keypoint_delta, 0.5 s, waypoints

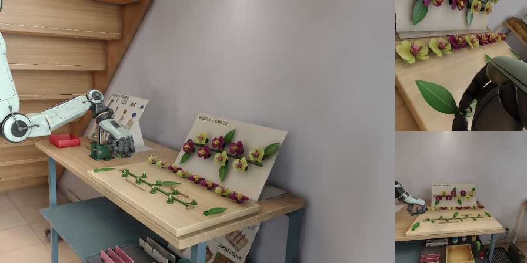R -295 414 1476, 0 100 0, 91 0 -42, 3, tips 22 39 128, 24 70 130, 8 53 78, -14 51 69. Camera 481, 1 19 98, 100 -5 0

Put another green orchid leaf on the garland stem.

R509494478501499488497499511t500504499i500497498m500500500r500500501
